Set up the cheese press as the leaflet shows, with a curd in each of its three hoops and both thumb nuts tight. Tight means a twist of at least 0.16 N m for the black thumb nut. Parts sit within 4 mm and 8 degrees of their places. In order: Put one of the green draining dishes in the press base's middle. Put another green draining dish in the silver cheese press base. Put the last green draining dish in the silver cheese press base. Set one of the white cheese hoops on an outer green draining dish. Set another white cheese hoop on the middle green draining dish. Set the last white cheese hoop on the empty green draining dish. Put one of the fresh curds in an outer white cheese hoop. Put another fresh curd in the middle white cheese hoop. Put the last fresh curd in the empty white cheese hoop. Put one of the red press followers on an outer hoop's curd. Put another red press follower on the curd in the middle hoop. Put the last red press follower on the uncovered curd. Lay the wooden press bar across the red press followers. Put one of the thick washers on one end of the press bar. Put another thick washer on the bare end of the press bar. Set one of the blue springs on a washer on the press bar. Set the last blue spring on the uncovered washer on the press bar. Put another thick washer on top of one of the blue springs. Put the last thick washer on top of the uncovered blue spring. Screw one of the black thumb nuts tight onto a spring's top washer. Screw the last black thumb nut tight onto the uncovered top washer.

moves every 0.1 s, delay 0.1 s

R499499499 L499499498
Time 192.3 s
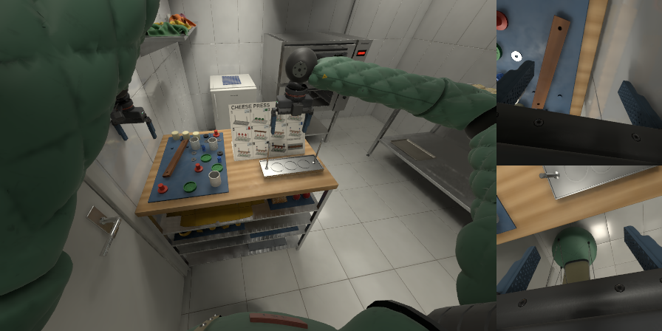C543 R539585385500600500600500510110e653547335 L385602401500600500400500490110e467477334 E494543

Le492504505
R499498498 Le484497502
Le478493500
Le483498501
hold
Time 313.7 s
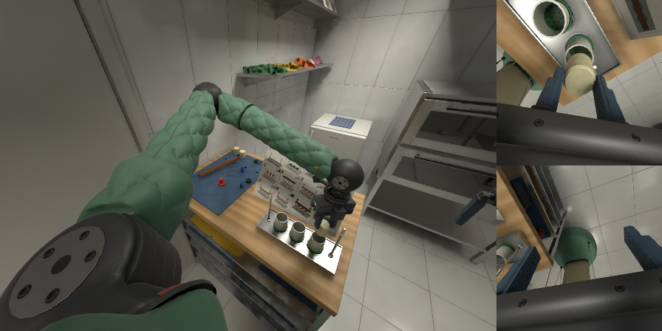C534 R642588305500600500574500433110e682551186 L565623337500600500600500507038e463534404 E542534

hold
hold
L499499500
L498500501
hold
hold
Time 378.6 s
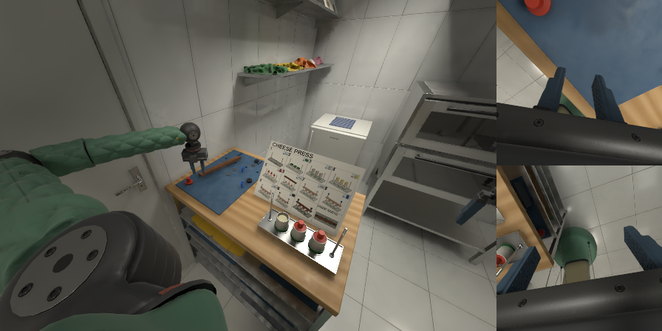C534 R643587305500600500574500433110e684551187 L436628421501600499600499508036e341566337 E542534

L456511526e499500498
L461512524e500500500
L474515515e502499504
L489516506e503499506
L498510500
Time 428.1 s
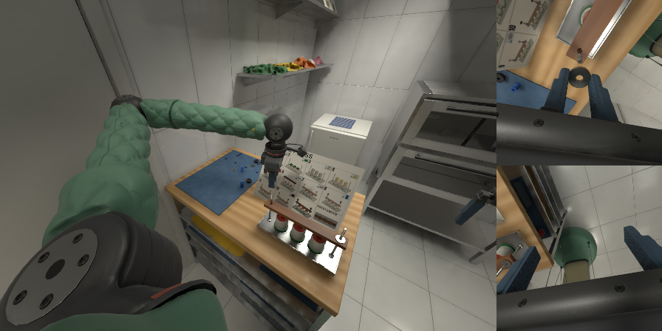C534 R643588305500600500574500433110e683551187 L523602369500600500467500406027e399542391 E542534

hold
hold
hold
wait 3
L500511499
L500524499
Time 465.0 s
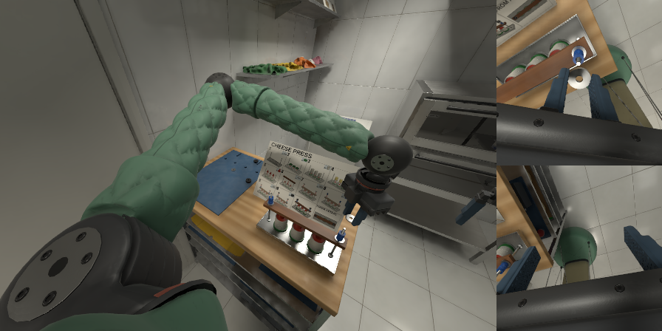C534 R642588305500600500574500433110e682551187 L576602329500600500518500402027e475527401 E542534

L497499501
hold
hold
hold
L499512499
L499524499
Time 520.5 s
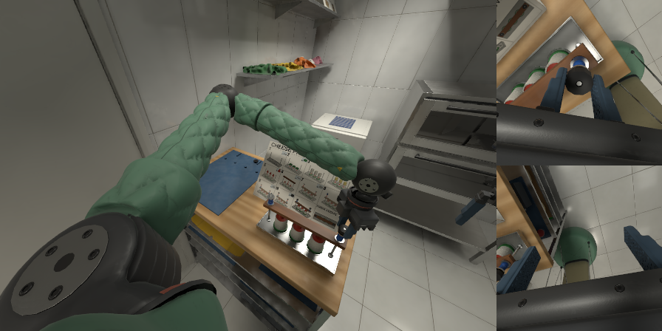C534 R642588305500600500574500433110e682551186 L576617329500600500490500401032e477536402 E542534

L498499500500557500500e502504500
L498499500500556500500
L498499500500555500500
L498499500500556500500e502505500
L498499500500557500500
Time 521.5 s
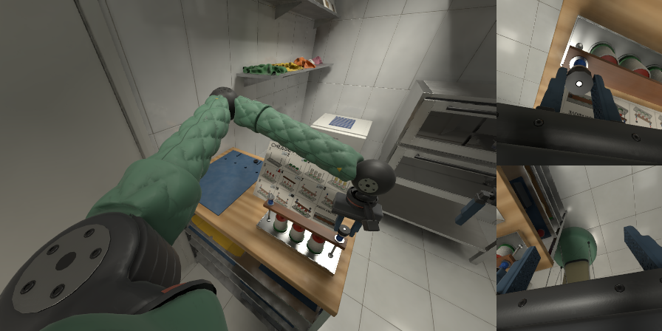C534 R642588305500600500574500433110e682551187 L576618329500600500416500554032e477538403 E542534

L498499500500534500500
L498499500501529500500
L498499500500524500500
L498499500500521500500
L498499500500517500500e502501500
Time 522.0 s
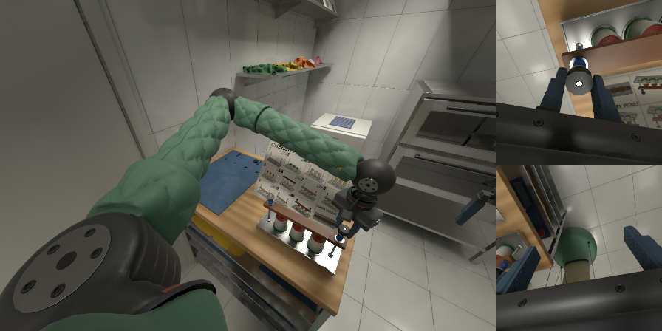C534 R642588305500600500574500433110e682551187 L576617329500600500458500591032e477539403 E542534

L498499500500515500500
L498499499500512500500
L498499500500508500500
L499499500500505500500
hold
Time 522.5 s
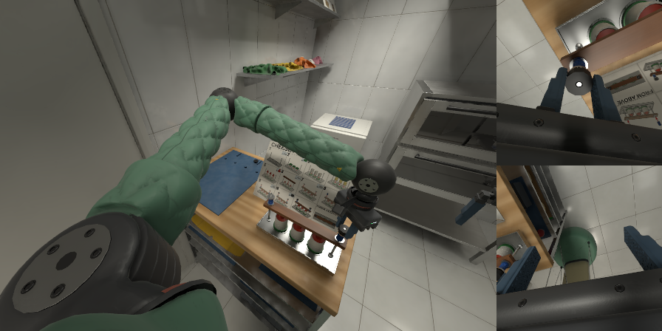C534 R642588305500600500574500433110e682551187 L576617329500600500478500597032e477538403 E542534

hold
L499499500500504500500
L499499500500509500500
L498499500500511500500
L498499499500511500500
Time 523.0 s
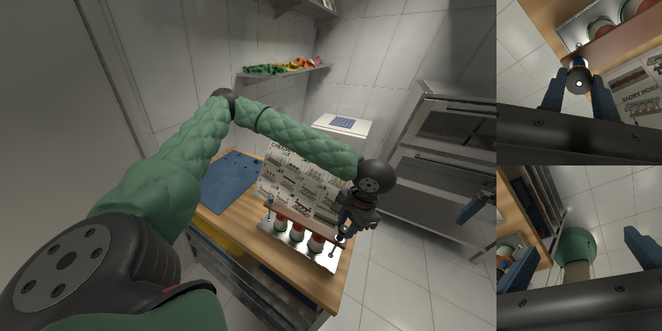C534 R642588305500600500574500433110e682551187 L576617329500600500487500599031e477539403 E542534

L498499499500512500500
L498499499500511499500
L498499499500507499500
hold
L498499499500502500500
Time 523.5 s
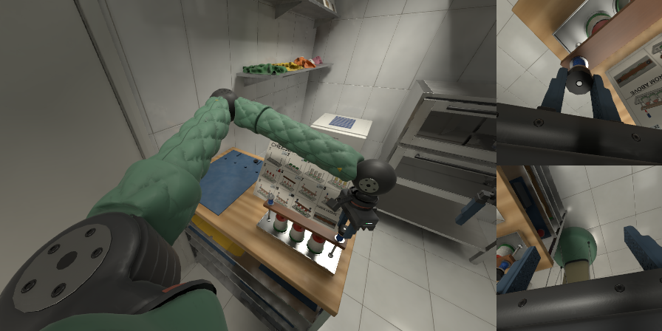C534 R642588305500600500574500433110e682551186 L576617329500600500501500600031e477539403 E542534

hold
hold
L498499499500501500512
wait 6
L498499500
hold
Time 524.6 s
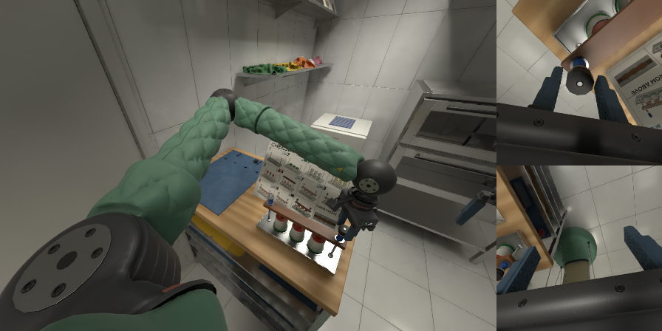C534 R642588305500600500574500433110e682551186 L576617328500600500502500600043e477539403 E542534

hold
hold
L498484500500500500503e501491498
L498468500
L499453499
L498446500500499500500e495476496
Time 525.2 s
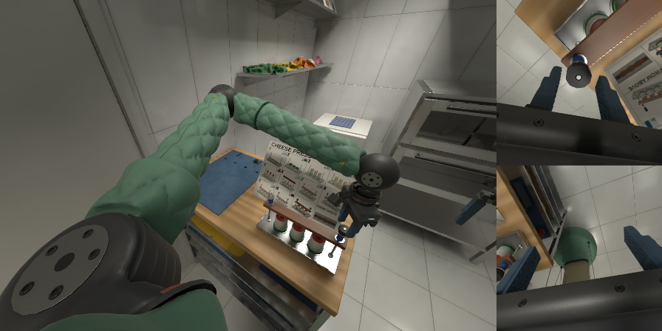C534 R642588305500600500574500433110e682551186 L576611329500600500503500600046e476535402 E542534

L496444505500493500500e488474497
L493447513500487500500e483478497
L489461525500483500500e475487499
L484472538500481500500e465494501
L481485546500480500500e461502502
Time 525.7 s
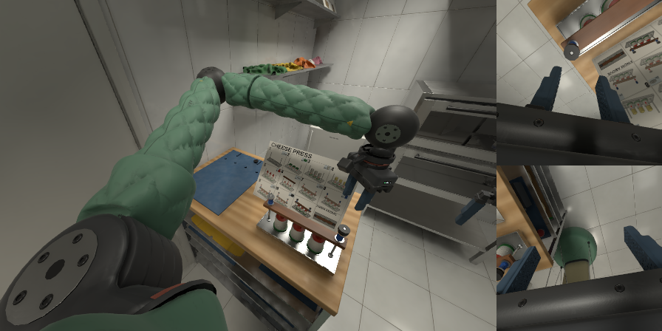C534 R642588305500600500574500433110e682551187 L574586334500600500487500599046e467522401 E542534

L479494549500480500500e461508502
L480500548500481500500e464511502
L480501549500480500500e465511501
L480501548500481500500e469509499
L480502548501481500500
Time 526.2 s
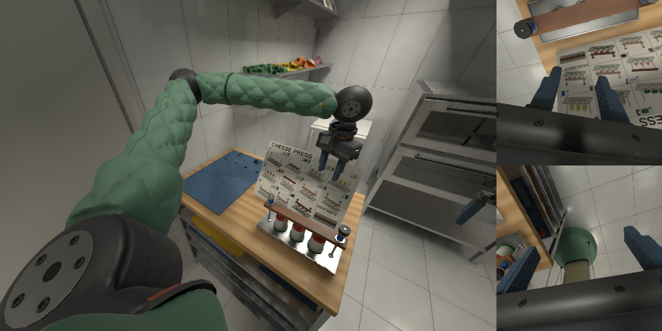C534 R642588305500600500574500433110e683551186 L564583359500600500452501588046e445524401 E542534

L480501548501481500500
L480501548501480500500
L480501547500481500500e480509498
L480501548500481500500e483506497
L481501548501481500500e487507498
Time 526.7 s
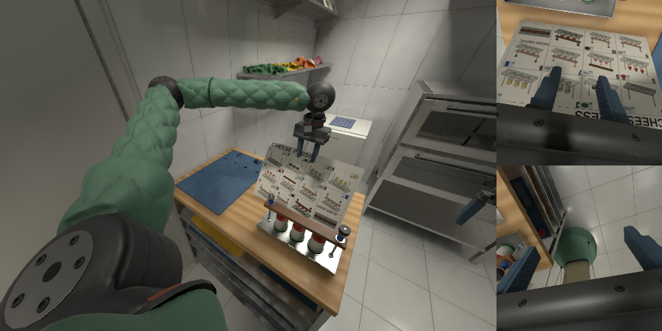C534 R642588305500600500574500433110e683551186 L554584385500600500425501566046e428529399 E542534

L481501548501480500500e488507498
L481500547501480500500e489505498
L481500546500481500500e493506499
L481500547500481500500e496506500
L481501547501481500500e498504500
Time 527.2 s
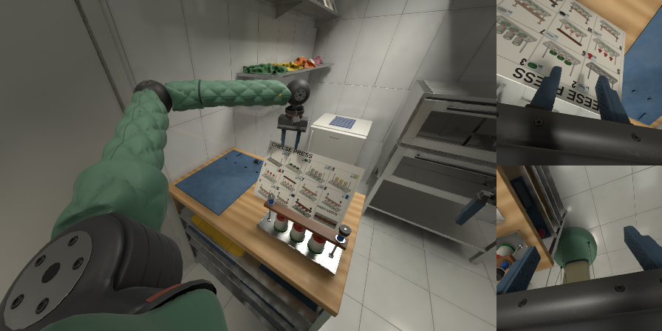C534 R642588305500600500574500433110e683551186 L544585411500600499406501535046e418532397 E542534

L481501547501481500500
L481500548501480500500
L481500548501480500500
L481500547501481501500
L481501548500481501500e509501503
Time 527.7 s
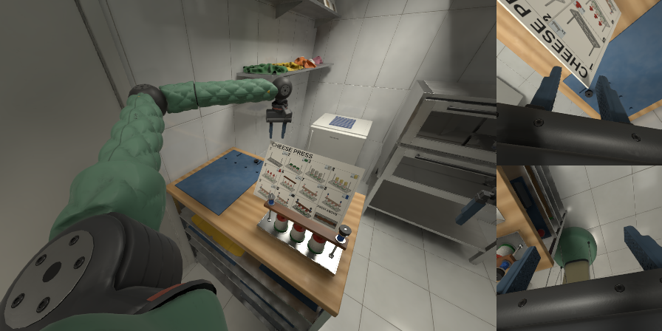C534 R642588305500600500574500433110e683551186 L534586437501600500400501500046e413535396 E542534

L482501547501481500500e512499504
L481500548501480500500e513499504
L481500546501480500500
L481500547501480500500
L482502546501481500500
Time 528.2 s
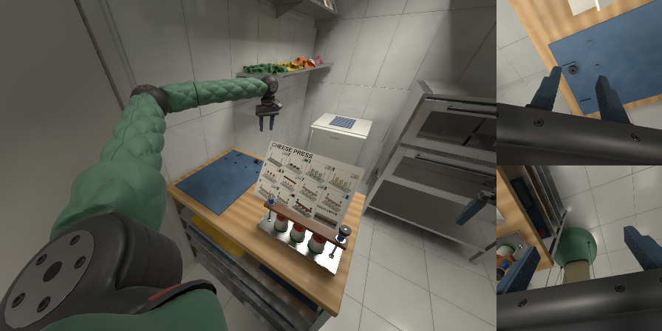C534 R642588305500600500574500433110e683551186 L524588463500600499407500464046e415535396 E542534

L483510545501481500500
L484519541501481500500
L488532531501481500500e523511508
L492541519501481500500e521512508
L496549508501483500500
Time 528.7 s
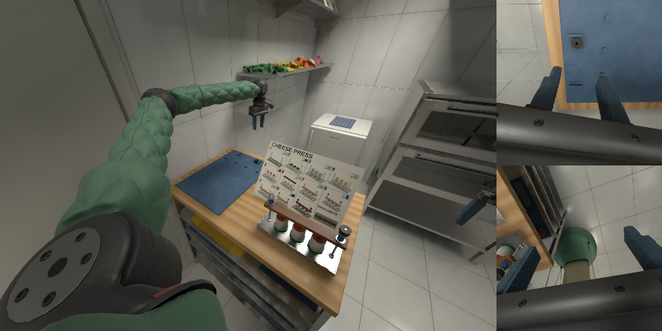C534 R642588305500600500574500433110e683551186 L515596486500600499425500434046e421538399 E542534

L499551501501487500500
L500555498
L501555498501498500500
L500555499e519521506
L500551499500500500500
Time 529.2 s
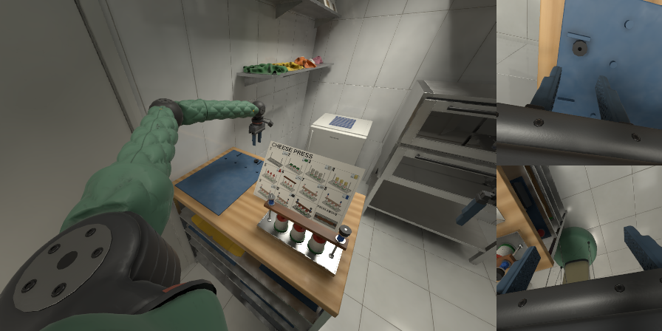C534 R642588304500600500574500433110e683551186 L514625489500600500439500421046e424548400 E542534

L500539498
L501525497
L500510498
L499502498
hold
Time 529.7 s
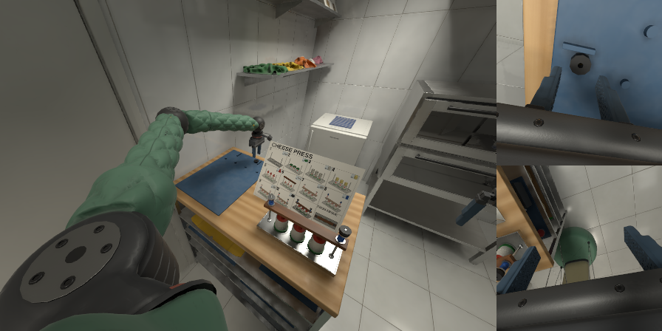C534 R642588304500600500574500433110e683551185 L515644488500600500439500421046e427555401 E542534

hold
hold
hold
L501497498
L502496497
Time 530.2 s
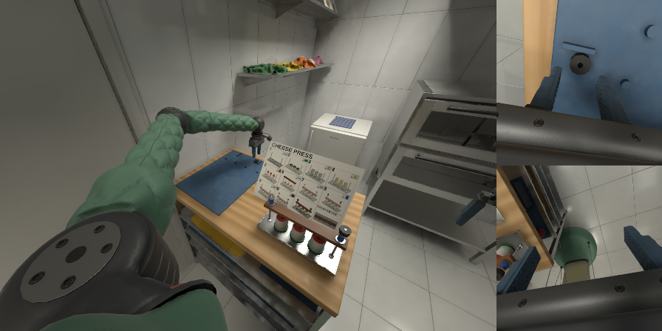C534 R642588304500600500574500433110e683551185 L514644489500600500439500421046e427555401 E542534

hold
hold
hold
L499508499
L499517498
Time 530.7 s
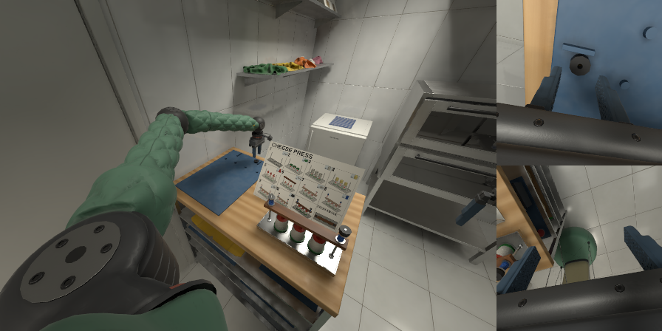C534 R642588304500600500574500433110e683551186 L515644488500600500439500421046e427555401 E542534

L498523498
L499522498
L499518498
L500510498
L500505498
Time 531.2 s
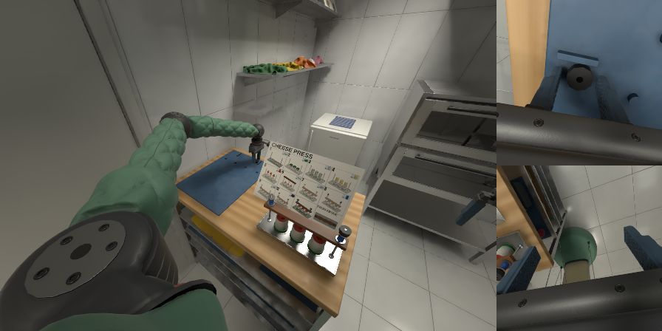C534 R642588304500600500574500433110e683551185 L514656488500600500439500421046e429559401 E542534

hold
hold
L500497499500500500481
hold
hold
hold
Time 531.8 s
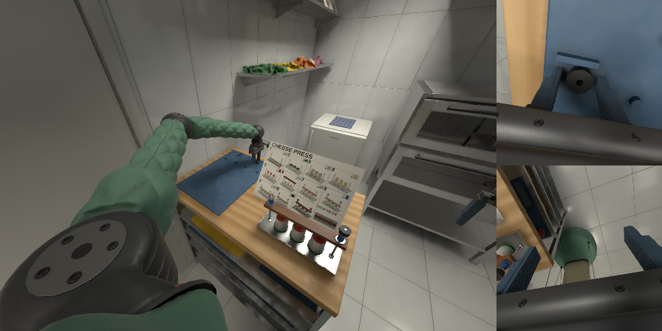C534 R642588304500600500574500433110e683551186 L514657488500600500439500421035e429560402 E542534

hold
hold
L500485498501500500491
L500470498e506491502
L500455497e503485501
Re500501506 L499448494499498500500e501483500
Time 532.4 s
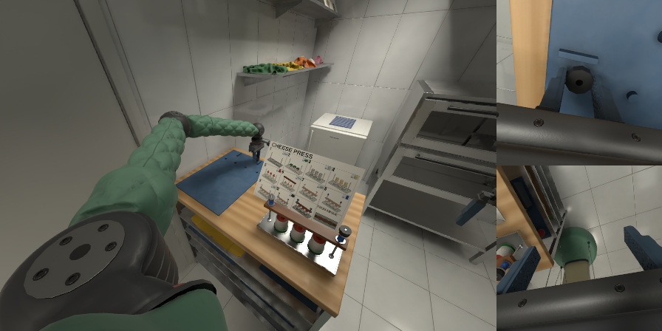C534 R642588304500600500574500433110e683551185 L514651488500600501439501421033e427557401 E542534

L497445486499494500500
L496450476500489500500
L494460465500487500500
L493469454499486500500
L491479449499486500500
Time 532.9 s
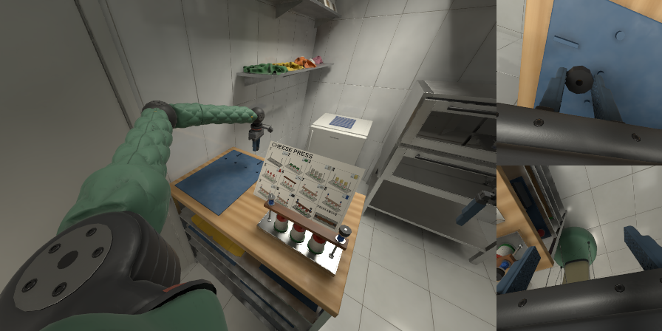C534 R642588304500600500574500433110e683551185 L513627479501600501450501413033e416548398 E542534

L491484445499486500500e475495490
L493487445499487501500
L494487443499486501500
L496488443499486500500
L497488444499486500500
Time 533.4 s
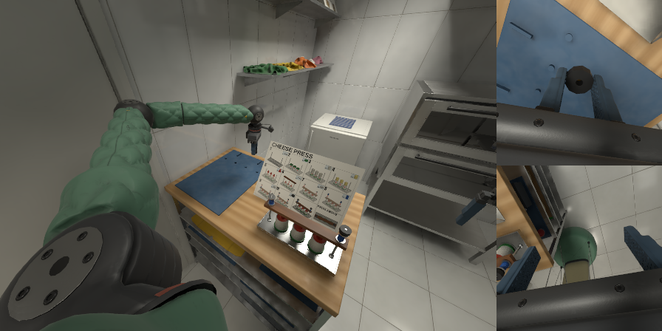C534 R643588305500600500574500433110e683551186 L509618452500600501473501404033e398546391 E542534

L500486445500486500500
L502486445500486500500
L504487444499486500500e495498497
L507487443499486500500e498497499
L509487443499486500500e502495501
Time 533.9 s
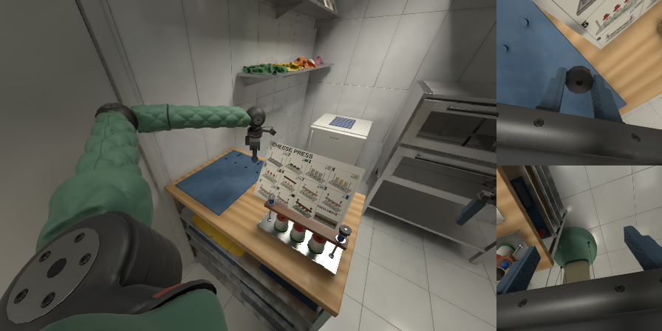C534 R643588305500600500574500433110e683551186 L509612424500600501498501400033e388547385 E542534

L511488444499486500500
L513487445499487500500
L515487446499487500500
L516488447499486500500
L517487447499486500500e524488512
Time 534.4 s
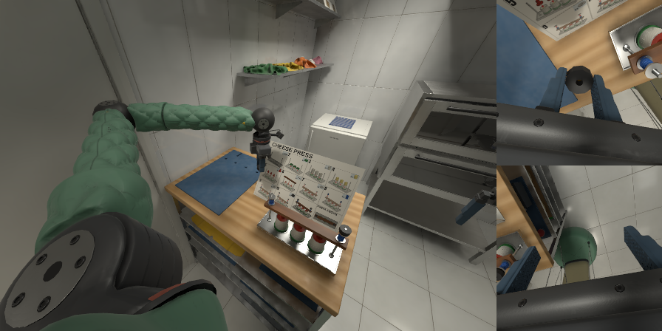C534 R643588305500600500574500433110e683551186 L515605396500600501523501403033e389545386 E542534

L517487448499487500500e526484512
L516488451500488500500
L512491461500490500500
L509492474499493500500
L504496487
